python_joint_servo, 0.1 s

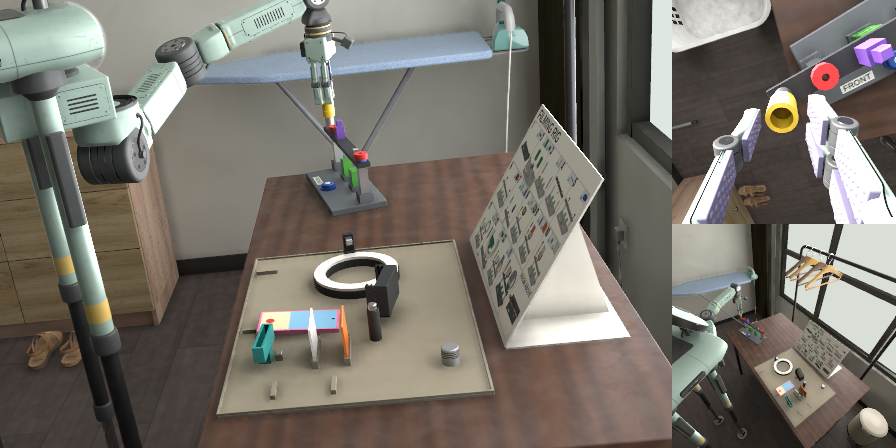R joints -51 106 83 56 81 104 38, 824 236 978, 2 1 -100, -71 -70 -2, 40. Torso joints 604. Base. Camera -131 -1684 1497, 41 83 -38, 87 -48 -11
arm.servo_j([-0.887, 1.852, 1.446, 0.978, 1.411, 1.811, 0.664])
arm.gripper.move(0.040)
torso.move(0.604)
base.move(0.000, 0.000, 0.000)

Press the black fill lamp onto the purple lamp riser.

arm.servo_j([-0.890, 1.890, 1.419, 1.023, 1.378, 1.846, 0.608])
arm.gripper.move(0.080)
